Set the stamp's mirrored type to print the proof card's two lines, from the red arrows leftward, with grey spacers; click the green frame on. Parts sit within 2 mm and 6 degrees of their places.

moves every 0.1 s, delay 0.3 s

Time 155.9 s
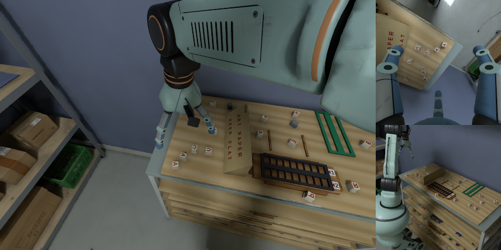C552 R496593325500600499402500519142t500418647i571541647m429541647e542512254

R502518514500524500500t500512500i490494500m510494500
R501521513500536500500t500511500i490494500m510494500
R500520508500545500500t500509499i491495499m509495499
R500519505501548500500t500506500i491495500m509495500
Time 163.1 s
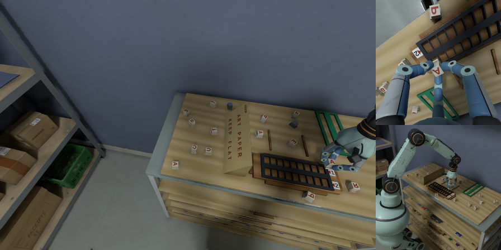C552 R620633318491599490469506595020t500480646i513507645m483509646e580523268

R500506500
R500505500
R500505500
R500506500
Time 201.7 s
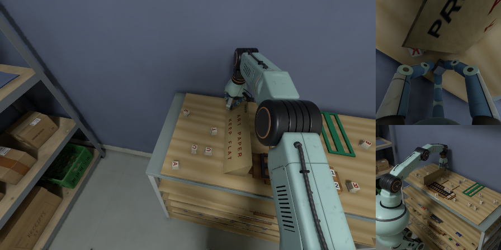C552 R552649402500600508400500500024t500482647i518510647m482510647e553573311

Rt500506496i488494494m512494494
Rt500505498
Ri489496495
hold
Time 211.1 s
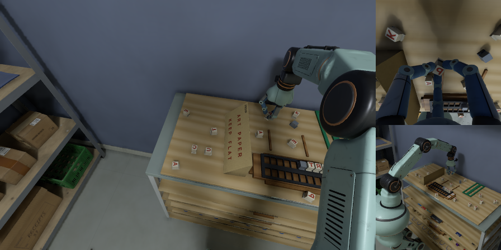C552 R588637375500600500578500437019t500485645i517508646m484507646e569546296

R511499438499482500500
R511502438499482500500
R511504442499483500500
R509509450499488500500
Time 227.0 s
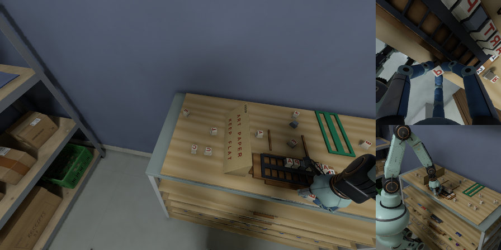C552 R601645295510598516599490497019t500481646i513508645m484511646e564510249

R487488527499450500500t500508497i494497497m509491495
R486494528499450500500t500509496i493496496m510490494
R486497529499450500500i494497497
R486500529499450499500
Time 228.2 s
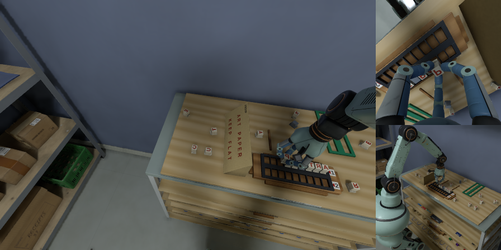C552 R586637325485599504476492597018t500482646i512507644m484510646e567517263

hold
hold
R501501500500499500500
R502502501500498500500
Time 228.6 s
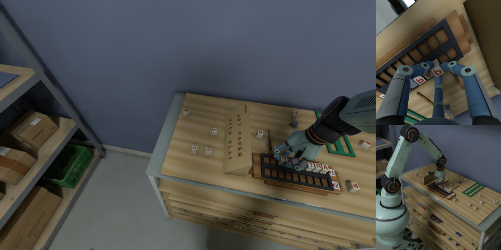C552 R585641325484599505474491596019t500481646i512507645m483510646e568518265

R501504501500498500500
R500505500
R500505499
R500505500
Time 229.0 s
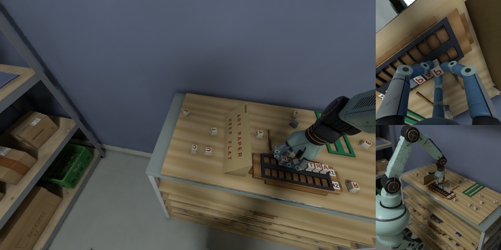C552 R586641325484599505473491596019t500481646i512507645m483510646e568518266

R500504500
Ri499499500
hold
Rt500507497i498498499m507492495
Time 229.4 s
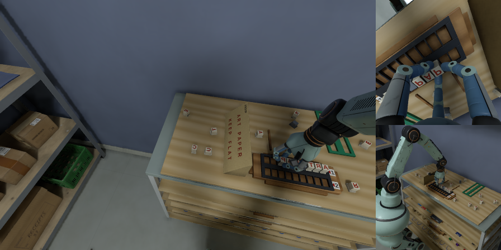C552 R586643325484599505472491596019t500481646i512507645m483510646e569519267

Rt500506498m506493497
Rt500502499i499499499m503497498
Rt500499500i501501500m499500500
Rt500497500i503502500m497501500
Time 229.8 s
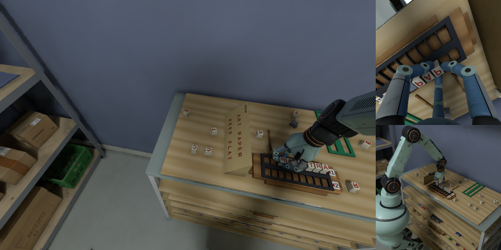C552 R586644325484599505472491596019t500481646i513507645m483510646e569519267

Rt500497500i503502500m497501500
hold
R500499500
R500487500i503502501
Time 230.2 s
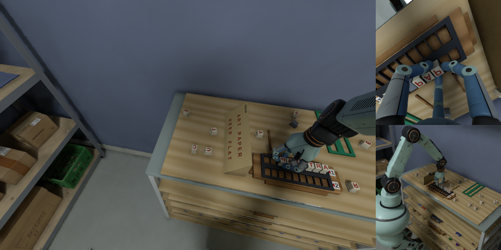C552 R586644325484599505472491596023t500479646i514508645m482511646e569519267

R498471501t500499500i504502501
R486460509500502500500
R472458520499506499500i503501501
R459467531499510498500
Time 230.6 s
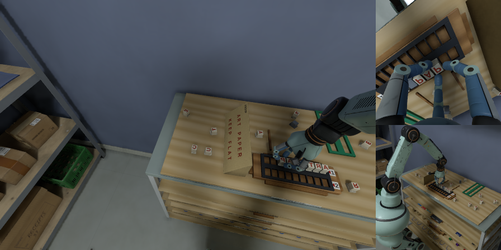C552 R586640325484599505472491596027t500478646i517510645m480512646e568518266

R449481537499514498500
R444491540499517499500
R444497541499519499500
R445500541499519498500
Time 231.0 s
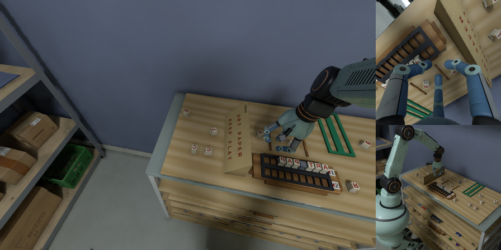C552 R572624335488599506483492598030t500477646i520511646m480512646e562514260

R444500540498518498500
R444500540498518499500
R444501541499519499500
R445501541499519499500
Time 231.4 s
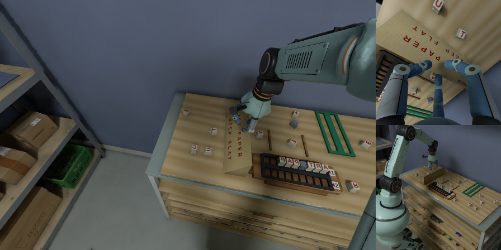C552 R548623353493600506510495599030t500477646i520511646m480512646e555519270

R445501540498518499500
R446504540498517499500
R446509540498517499500
R454516534499513500500
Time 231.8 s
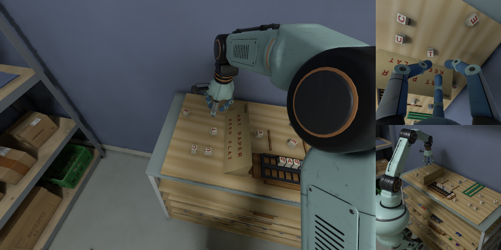C552 R524623370497600504536498593030t500477646i520511646m480512646e545531285

R463523528500508500500
R477525518500504500500
R489524509
R497515504
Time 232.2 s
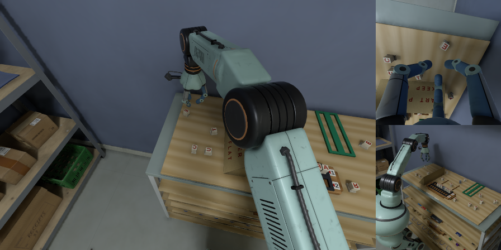C552 R502628385500600501556499583030t500477646i520511646m480512646e531554301

hold
R500500501
hold
R500501500
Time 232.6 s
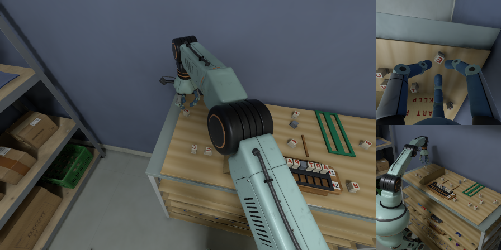C552 R498636389500600500558500582030t500477646i520511646m480512646e526569306

R500512500500501500500
R500526500
R500531500
R500526500t500503500i498499500m503498500
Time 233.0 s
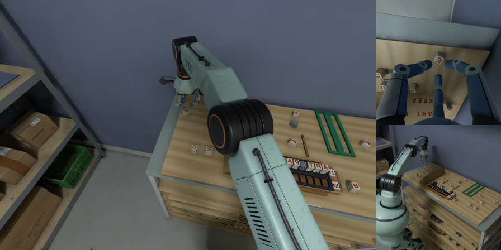C552 R498636389500600501558499582030t500477646i520511646m480512646e526569306

R501515500t500504500i496498500m504498500
Rt500504500m504498500
Rt500504500i496498500m504498500
Rt500504500i501501500m499500500
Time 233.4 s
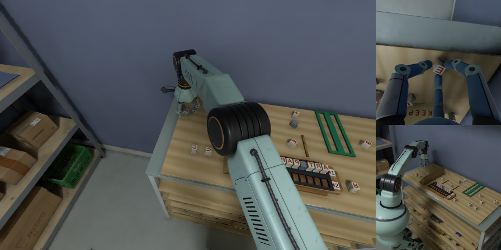C552 R498648389500600500558500581028t500478646i519511646m481511646e526572307

Rt500504501i501501500
Rt500501499i496498498m504498498
Rt500503498i491495496m509495496
Rt500505496i487493494m513493494
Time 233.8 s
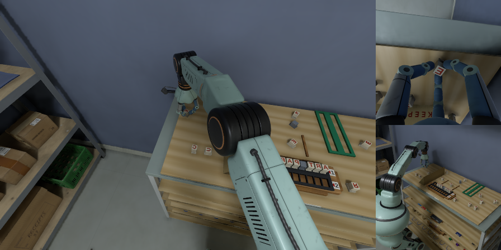C552 R498648389500600501558499581023t500483646i519510647m482510647e526572307

hold
hold
hold
R500485500i489496495
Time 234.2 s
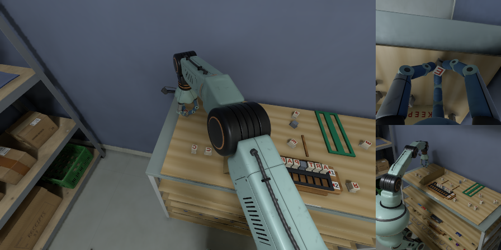C552 R498648389500600501558499581019t500485645i517508646m484508646e526572307

R502469498500502500500
R509456492500505500500
R518451486500508500500
R531456477500513500500
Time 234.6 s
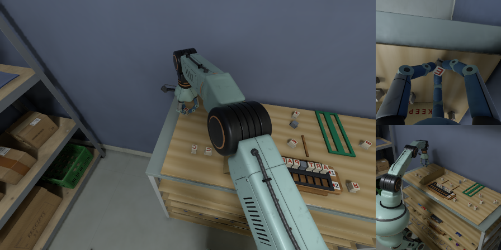C552 R498644389500600501559499581019t500485645i517508646m484508646e526571307

R541467468499518500500
R547480463499520500500
R550490462499520500500
R550497461499521500500
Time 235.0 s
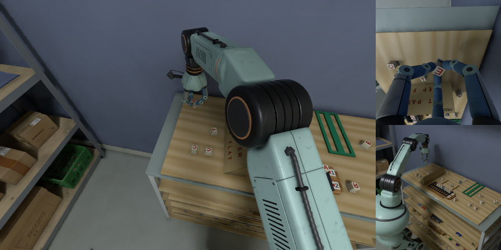C552 R506627383500600501568499573019t500485645i517508646m484508646e532552300

R550500460499521500500
R550500461499521500500
R551500460499521500500
R550501461499521500500
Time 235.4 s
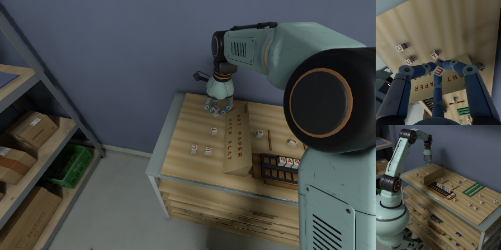C552 R529621365500600501589500546019t500485645i517508646m484508646e544531285

R550501461499521499500
R551502461499521499500
R550505461500520499500
R547513464500517500500
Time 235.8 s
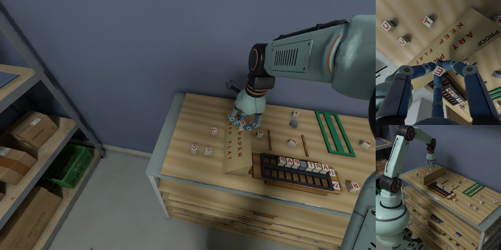C552 R551621348499600501599500515019t500485645i517508646m484508646e553520271

R543521468499514500500
R531529477499509499500
R518534486499505499500i488497495m512496495
R508531494
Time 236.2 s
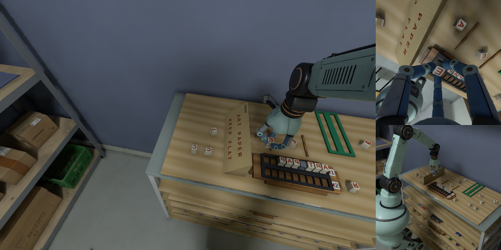C552 R573625332499600501599501487019t500485645i517508646m484508646e559514260

R502523499
R500512500
R500504500
hold
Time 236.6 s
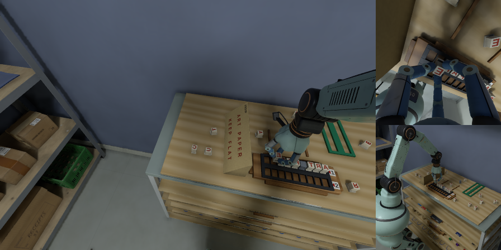C552 R580638326500600500598500480018t500485645i517508646m484508646e562516263

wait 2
R500501501
R501502501500499500500
R501504501
R500505500
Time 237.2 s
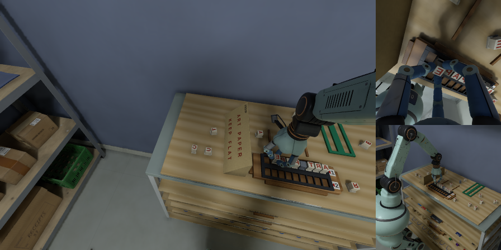C552 R580640326500600500598500480018t500485645i517508646m484508646e563517265

R500506500
R500506500t500503499i488496495m513497494
hold
hold
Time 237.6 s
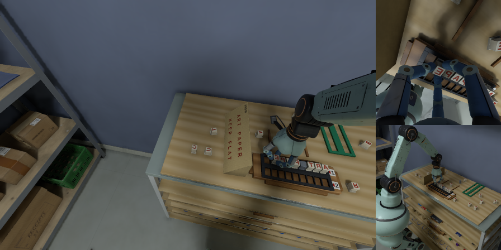C552 R580642326500600500598500481018t500485645i517508646m484508646e563518266

hold
Rt500502499i492497497m508498497
R500501500t500501499i498499499m502499499
Rt500498500i501501500m499501500
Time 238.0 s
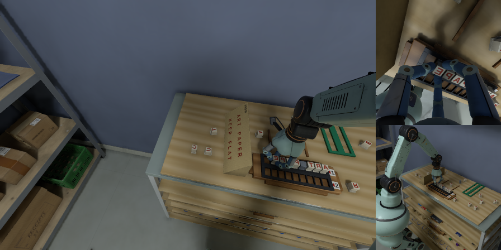C552 R580643327500600500598500481019t500485645i517508646m484508646e563518267

R500500500t500496500i503502500m497502500
hold
hold
R500496500t500498500i500501500m499501500
R502485499t500497501i500501500m499501500
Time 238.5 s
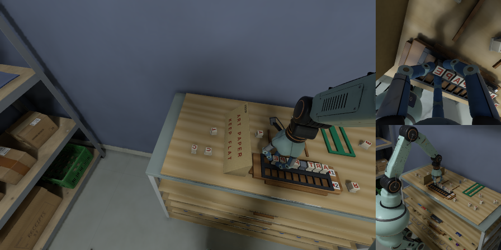C552 R580644326500600500598500481023t500483645i519509646m482509646e563518267

R510477496500502500500t500497501m499502500
R529480489500509500500t500497501i500501500
R547487483500517500500
R556493480500524500500
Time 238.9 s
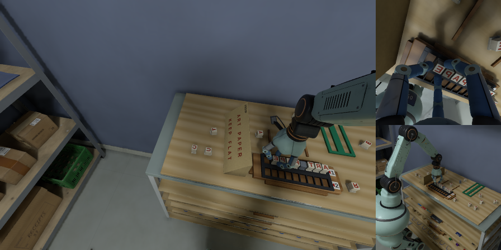C552 R580641326500600500598500481027t500480645i520510646m480510646e563517265

R558497478499529500500
R558499477499531500500
R559500478500531499500
R558501478500531499500
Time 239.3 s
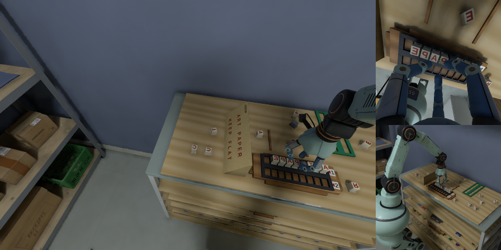C552 R598634320500600501591500459030t500477646i520511646m480512646e567515260

R555501480499529499500
R548501483499522499500
R540502485500515499500
R530503489500508499500
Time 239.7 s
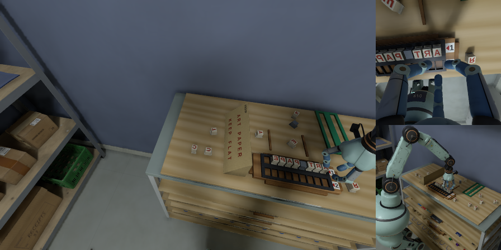C552 R623634310500600501563501422030t500477646i520511646m480512646e576517260

R520504493500503500500
R509502497
hold
hold
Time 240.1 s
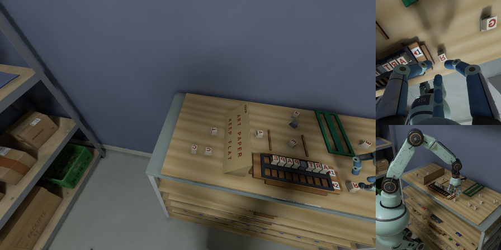C552 R641635304500600500542500409030t500477646i520511646m480512646e585521261

hold
R500515500499503499500
R500530500499505499500
R500531500500504500500
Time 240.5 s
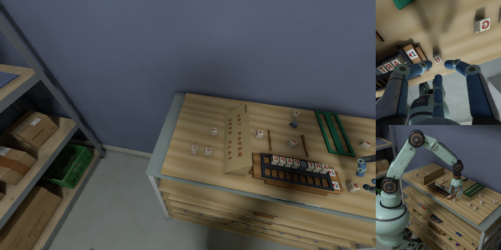C552 R643635303500600500542500409030t500477646i520511646m480512646e586521261

R500524500t500504501i497498501m504498501
R500513500m508496501
Rt500504500i496498500m504498500
Rt500501500i495497500m501499500
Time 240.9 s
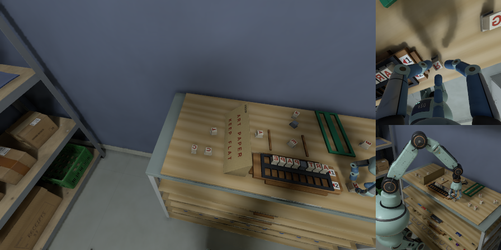C552 R643645303500600499537499407030t500477646i520511646m480512646e590525264

R500500500t500503499i497498499m504497498
Rt500507497i494497497m508494496
Rt500510496i491495495m513491494
Rt500510496i492495495m512491494
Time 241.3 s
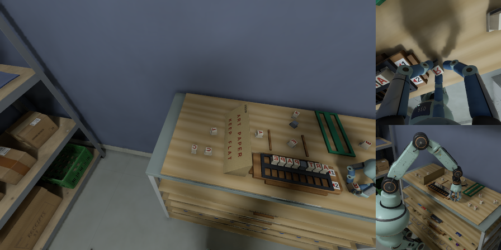C552 R643648303500600500537500407023t500480647i516509647m483511647e591526265

Rt500507497i496498498m508493496
hold
Rm507492496
hold
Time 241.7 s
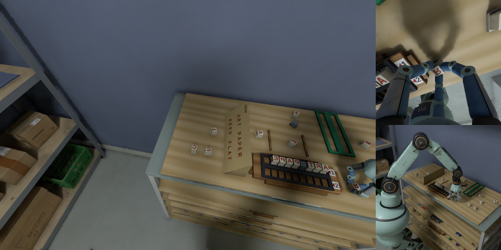C552 R643648303500600500537500407018t500481647i512507645m485511647e591526265

hold
R497484501500498500500
R492469503500492500500
R478465508500476500500
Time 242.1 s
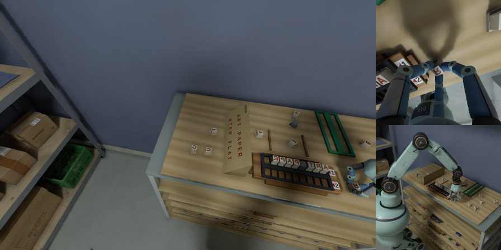C552 R643648303500600500537500407019t500481647i513507645m485511647e591526265

R466471512500460500500
R461480514499451500500m507491495
R462489514499448500500t500508497i495498498m508490495
R463494514499448501500t500509496i494497497m510490494
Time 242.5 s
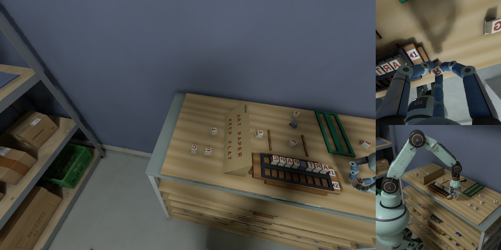C552 R638638305500600500553500415019t500481647i513507645m485510647e584521262

R463497514500448501500m510490494
R462499513500447501500t500510496
R462500513499447500500m510489494
R463500514499447500500
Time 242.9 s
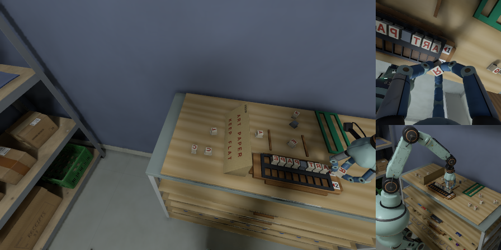C552 R624632310501600500594499465019t500481647i512507645m484510647e575516259

R463500514500448501500
R462500513500447501500
R463500513500448500500
R462502513500448500500
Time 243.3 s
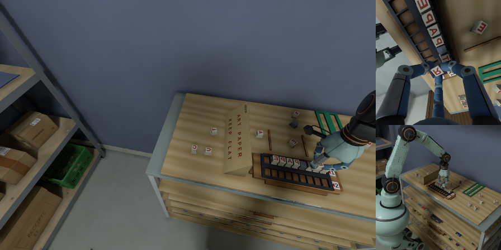C552 R606631317501600499586499551018t500481647i512507645m484510647e568515259

R461504514499449500500
R460508515499458500500
R461513514500470500500
R476518509501484500500
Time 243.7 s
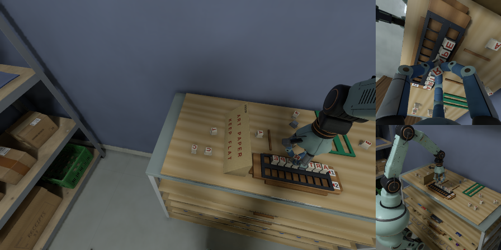C552 R591631322501600500533500594018t500481647i512507645m484510647e563514259

R491520503t500508497i497498499m509490495
R499513500t500507497i498499499m507490495
R500505500500500501500i499499500
Rm507491495
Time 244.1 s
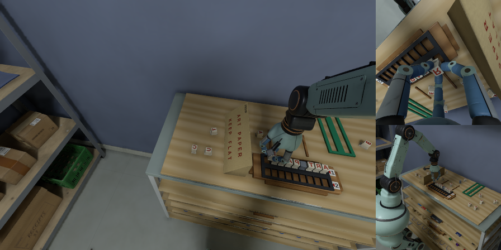C552 R574637328502600500476500597018t500481647i512507645m484510647e560516264

hold
hold
R501500500500498500500
R502502500500497500500
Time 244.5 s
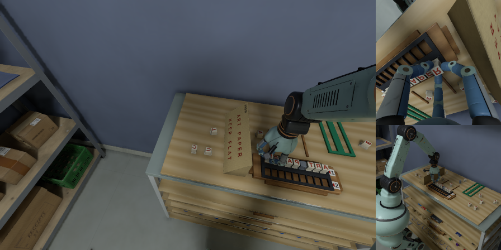C552 R574640328501600500475500597019t500481647i513507645m484510647e561517266

R501504500500498500500
R500505500
R500506500
R500506500
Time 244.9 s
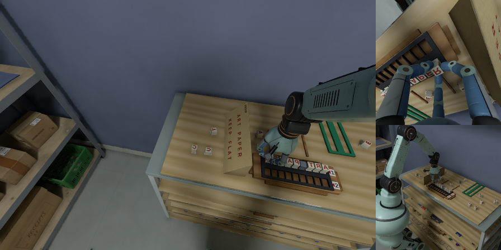C552 R574641328501600500473500596019t500481647i513507645m484510647e561517266

hold
R500501500
hold
hold
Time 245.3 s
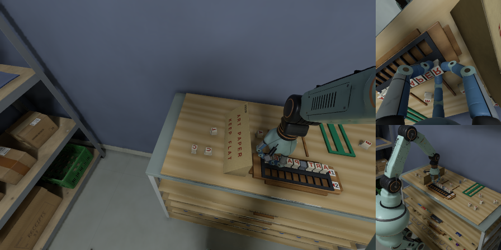C552 R574643328501600500473500596019t500481647i513507645m484510647e561518267

Rt500505498i499499500m504495498
Rt500501500i499500500m501499500
Rt500498500i502501500m499501500
Rt500496500i504502500m497501500
Rt500496500m496501500
Rm497501500
